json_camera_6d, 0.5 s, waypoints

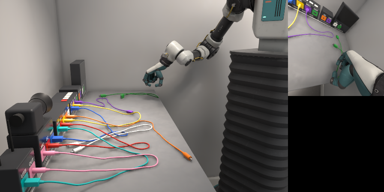R 48 -46 1223, 0 96 27, -91 -11 40, 11, tips 18 28 107, 17 66 108, 6 43 74, -10 40 66, -22 40 59. Base. Camera 1132, 0 -96 -26
{"arm": {"position": [0.048, -0.046, 1.223], "rotation": [-0.411, 0.247, -0.878, -0.912, -0.107, 0.397], "gripper": 0.011, "thumb": [0.018, 0.028, 0.107], "index": [0.017, 0.066, 0.108], "middle": [0.006, 0.043, 0.074], "ring": [-0.010, 0.040, 0.066], "little": [-0.022, 0.040, 0.059]}, "base": [0.000, 0.000, 0.000]}

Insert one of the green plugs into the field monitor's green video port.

{"arm": {"position": [0.022, -0.052, 1.174], "rotation": [-0.401, 0.007, -0.916, -0.912, -0.101, 0.398], "gripper": 0.012, "thumb": [0.018, 0.028, 0.107], "index": [0.018, 0.066, 0.108], "middle": [0.006, 0.043, 0.074], "ring": [-0.010, 0.040, 0.066], "little": [-0.021, 0.040, 0.059]}, "base": [0.001, 0.000, 0.000]}
